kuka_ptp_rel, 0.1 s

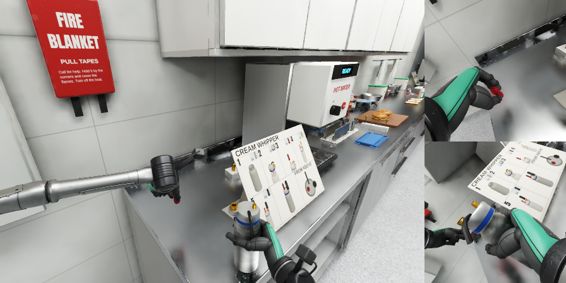R joints 20 18 -42 95 -142 7 -105, 514 92 115, 16 99 -4, 99 -16 3, 35, tips 16 14 124, 21 68 124, 4 60 123, -13 66 120, -27 80 109. L joints 83 60 -89 107 -142 80 -66, 565 296 135, 31 -11 -95, -57 -82 -9, 10, tips 15 -34 125, 24 -59 126, 6 -60 125, -10 -41 57, -21 -41 52. Torso joints 341. Base. Camera 107 27 535, 88 28 -39, 29 -96 -1

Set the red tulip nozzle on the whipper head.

R: PTP_REL {A1 -0.05, A2 -0.02, A3 0.18, A4 0.27, A5 -0.06, A6 0.25, A7 0.01}
R: GRIP(20.1)
L: PTP_REL {A1 1.94, A2 -1.10, A3 1.08, A4 1.62, A5 1.87, A6 2.30, A7 1.71}
L: GRIP(0.0)
SET_torso({t1 -1.3})
